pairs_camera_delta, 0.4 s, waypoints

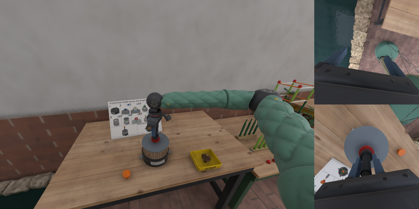R -11 167 665, 0 90 44, -38 41 -83, 33. L -633 220 225, 0 90 44, 98 -9 20, 110. Base. Camera 641, 0 -90 -44

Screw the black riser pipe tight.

R: position x=+0 y=+0 z=+0 rotation rx=+0.0 ry=-0.1 rz=-0.1 grip=-33 | L: position x=+0 y=+0 z=+0 rotation rx=+0.0 ry=+0.0 rz=+0.1 | base forward=+0 left=+0 turn_left=+0.0
